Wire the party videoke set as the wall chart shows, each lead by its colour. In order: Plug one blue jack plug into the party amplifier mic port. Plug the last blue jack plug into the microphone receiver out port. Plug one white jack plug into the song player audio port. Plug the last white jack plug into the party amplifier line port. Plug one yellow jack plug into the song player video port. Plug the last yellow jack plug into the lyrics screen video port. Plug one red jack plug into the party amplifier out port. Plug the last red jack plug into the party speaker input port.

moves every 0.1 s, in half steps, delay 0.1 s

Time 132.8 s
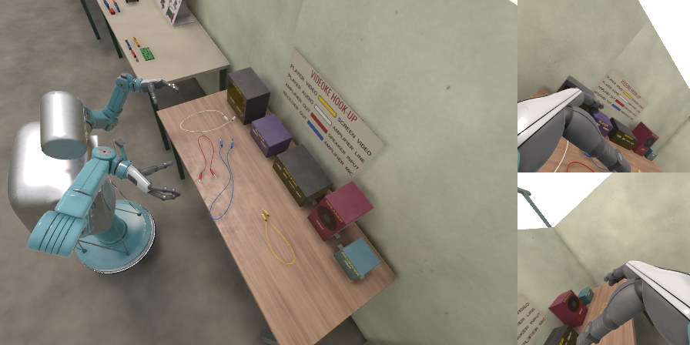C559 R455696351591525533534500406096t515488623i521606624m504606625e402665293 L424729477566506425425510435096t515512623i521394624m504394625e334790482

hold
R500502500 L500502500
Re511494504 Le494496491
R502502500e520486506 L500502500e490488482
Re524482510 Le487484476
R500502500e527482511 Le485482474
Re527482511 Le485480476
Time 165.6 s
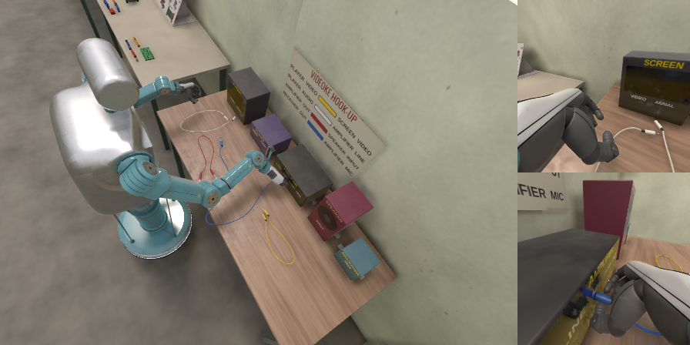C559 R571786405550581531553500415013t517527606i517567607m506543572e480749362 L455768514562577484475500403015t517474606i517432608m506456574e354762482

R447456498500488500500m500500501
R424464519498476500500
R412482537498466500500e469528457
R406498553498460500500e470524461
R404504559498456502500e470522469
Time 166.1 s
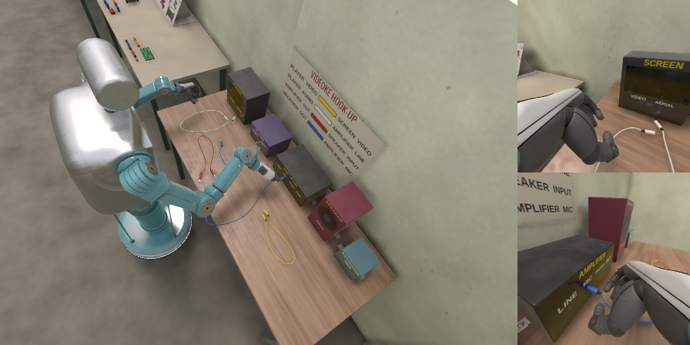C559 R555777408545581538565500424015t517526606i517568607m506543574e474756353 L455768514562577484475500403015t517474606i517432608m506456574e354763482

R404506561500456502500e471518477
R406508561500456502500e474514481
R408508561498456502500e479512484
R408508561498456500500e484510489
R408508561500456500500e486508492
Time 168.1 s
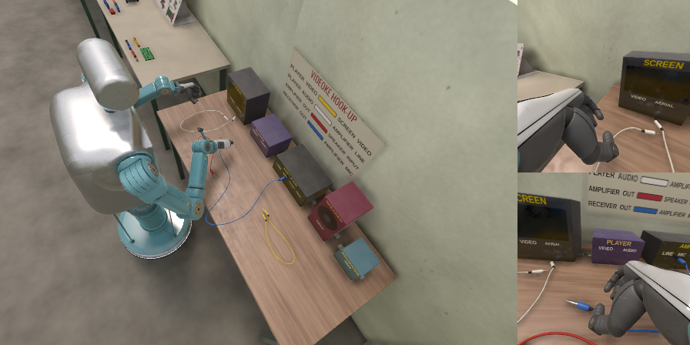C559 R490784453491583555599500516015t517526606i517568607m506543574e463762350 L455768514562577484475500403015t517474606i517432608m506456574e354762482

R495560550500490500500
R495554536e496500523
R497542517502496500500
R499526504
R500510500500500500500
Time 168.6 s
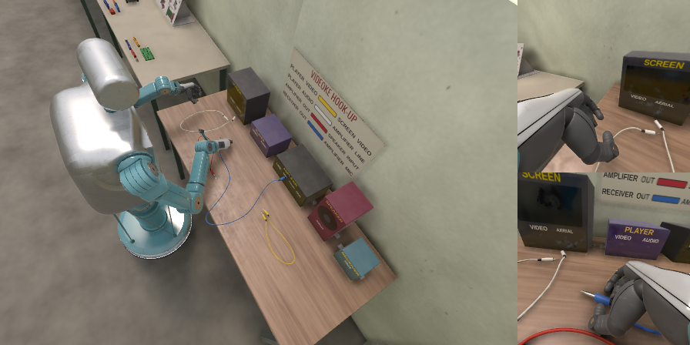C559 R489797462487583555597500523015t517526606i517568607m506543574e462763357 L455768514562577484475500403015t517474606i517432608m506456574e354763482

R500502500
Rm500500501
hold
hold
R500502500500502500500t500505500i500495500
R500502500500504500500
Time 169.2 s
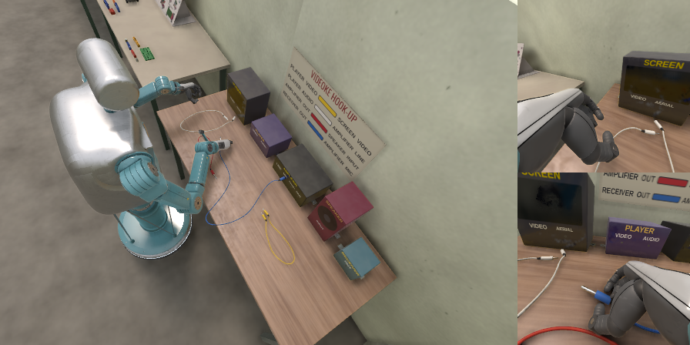C559 R489797462488583554597500522015t517526606i517568607m506543574e461763357 L455768514562577484475500403015t517474606i517432608m506456574e354763482

R500502500500506500500i500495500
R500500498500508498500i500495500
R498502498502510498500t500501500i500495500
R498502498502510498500t500502500i501495500
R500502500500508498500t500503500i501495500
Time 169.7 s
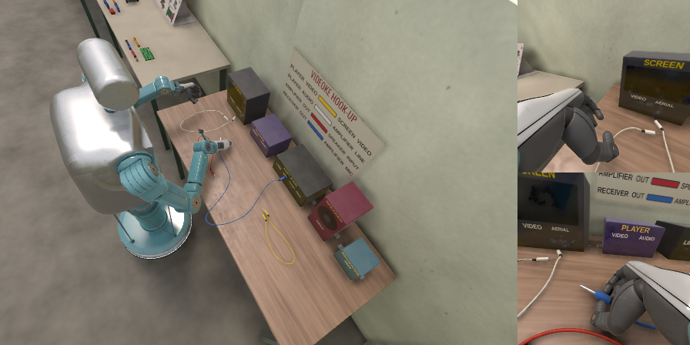C559 R489797461492583555599499516006t517531606i518561608m506543574e459764358 L455768514562577484475500403015t517474606i517432608m506456574e354763482

R500502500500506500500t500503501i500497500
Rt500501500i500498499
Rt501504498i501495497m500500497
Rt501507496i502492495
Rt501508496i502492495m500500497
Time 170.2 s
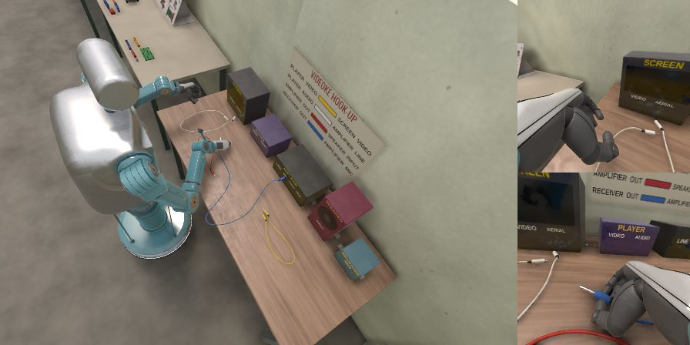C559 R489797461495583556599498512003t518533606i518558608m506543574e457764359 L455768514562577484475500403015t517474606i517432608m506456574e354763482

Rt500506498i501493497m500500497
Rt500503499i500495498m500500497
R502496498m500500497
R506478489500502500500m500500497
R513456475500504500500m500500497
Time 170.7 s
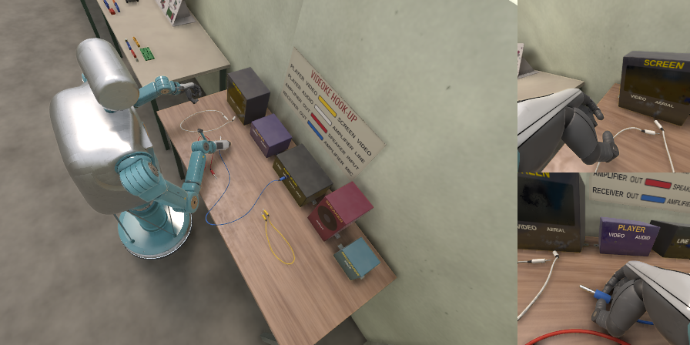C559 R489797461495583556599498512002t518534606i518557608m506544568e457764359 L455768514562577484475500403015t517474606i517432608m506456574e354763482

R529448448500508500500e521496459
R544452420500512500500m500500497e525494438
R551462407502514500500m500501498e520492425
R552472402502514500500t500505498i501494497m500501498e515488422
R554480402500516500500t500506497i502493496e513484420
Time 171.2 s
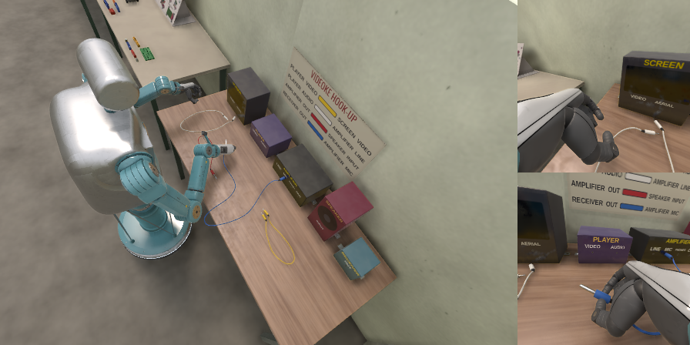C559 R498786445500582557600498503002t518534606i518557608m506544564e461763346 L455768514562576484475500403015t517474606i517432608m506456574e354763482

R554484400500516502500t500505498i501494497m500501499
R554488400502514502500t500503498
R554490400502514500500i500495498
R554490400500516500500e505464420
R554492400500516500500e507458421
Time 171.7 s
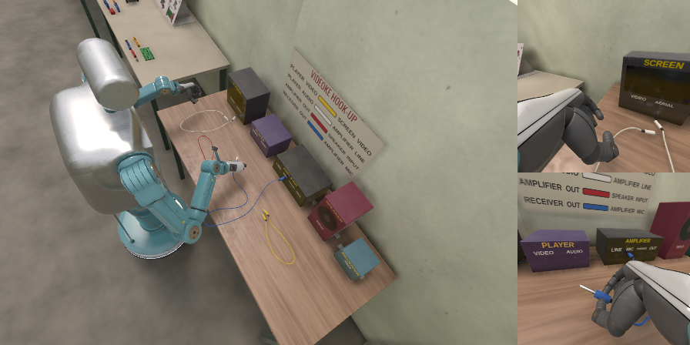C559 R513781417507582557599499490002t518534606i518558608m506545563e463758324 L455768514562576484475500403015t517474606i517432608m506456574e354762482

R554494400500516500500e502456424
R554496400500516500500e497454429
R554496400502516500500e495450434
R556498398502516500500e494446438
R556500398500516500500e495446444
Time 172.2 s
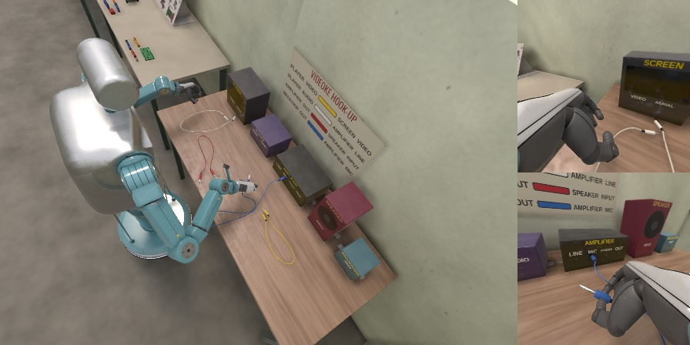C559 R527779390515581557597499475003t518534606i518558608m506545563e463745303 L455768514562576484475500403015t517474606i517432608m506456574e354762482

R554500400500516500500e494446450
R554500400500516500500
R554500400500516500500
R554502400500516500500
R554502400502516500500e497458474
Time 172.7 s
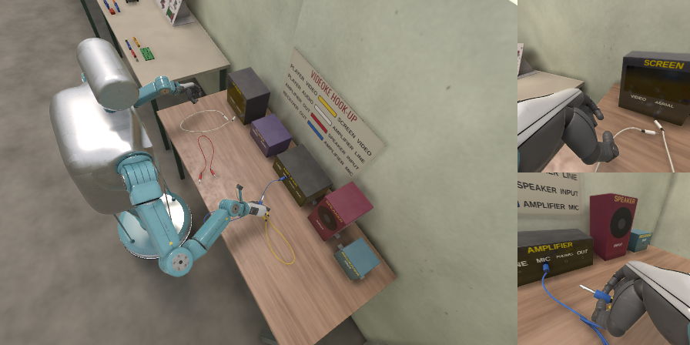C559 R542779362523581554592500461002t518534606i518558608m506545563e461731290 L455768514562576484475500403015t517474606i517432608m506456574e354762482

R554502400502516498500e500462480
R552500402500514498500
R542500423500512500500
R529500448500510500500
R515502473
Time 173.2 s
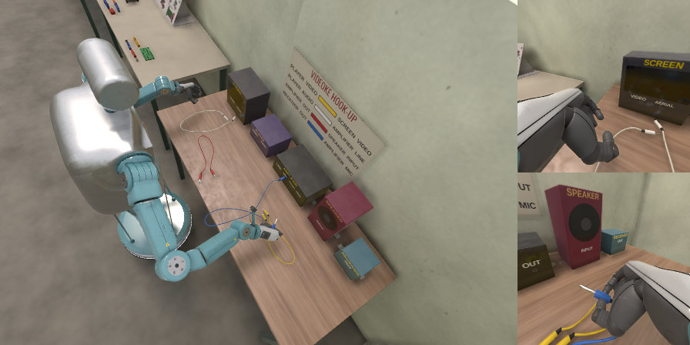C559 R556779337530580552586500450003t518534606i518558608m506545563e461721285 L455768514562577484475500403015t517474606i517432608m506456574e354762482

hold
R500500500
hold
hold
B500494500
B501483500
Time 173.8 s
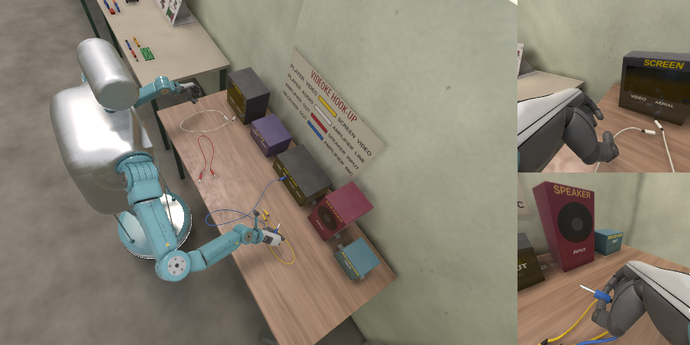C559 R558780333532580551585500448003t518534606i518558608m506545563e462721285 L455768514562577484475500403015t517474606i517432608m506456574e354762482

B503470500
B505459500
B505451501
B506445501
R500500498 B506440501
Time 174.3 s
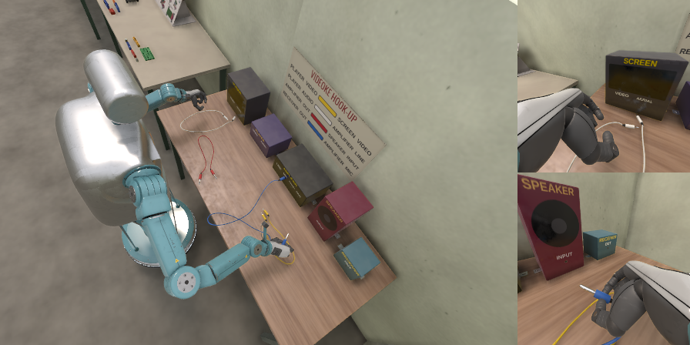C559 R568780319532580551585500448003t518534606i518558608m506545563e472721271 L466768500562576484475500403015t517474606i517432608m506456574e365762468

B507438500
B507438500
B506441501
B505447501
B505455500
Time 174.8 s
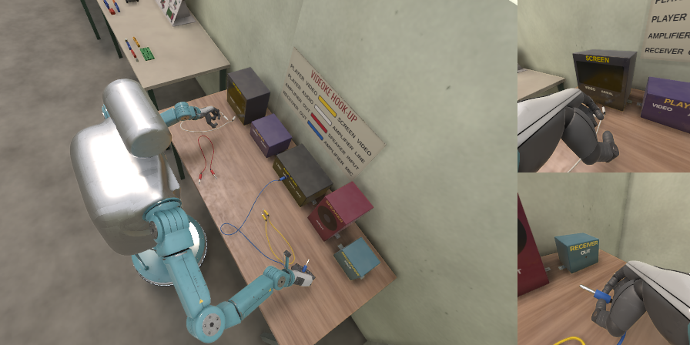C559 R589780292531580551585500448003t518534606i518558608m506545563e493721244 L486768472562577484476500403015t517474606i517432608m506456574e385763440

B504464500
B503474501
B501486500
hold
hold
